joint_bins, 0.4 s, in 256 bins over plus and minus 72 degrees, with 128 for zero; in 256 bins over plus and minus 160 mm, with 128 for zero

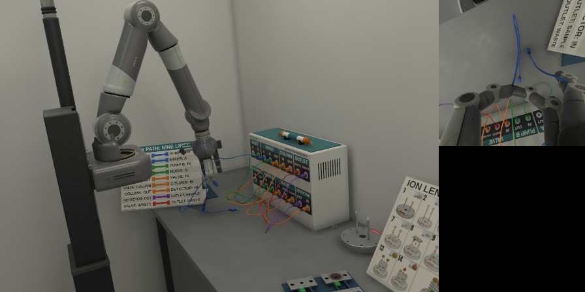R joints 2 19 7 142 -11 16 -60, 415 33 168, 10 2 -99, 39 92 6, 0, tips 0 -9 160, 30 94 176, 0 8 163, -30 95 176. Torso joints 961. Base. Camera -117 -1414 689, 36 90 -25, 91 -39 -11

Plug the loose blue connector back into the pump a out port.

133 134 131 129 131 119 127 0 128 128 128 128 128 128 128 128 128 128 128 128 128 128 128 128
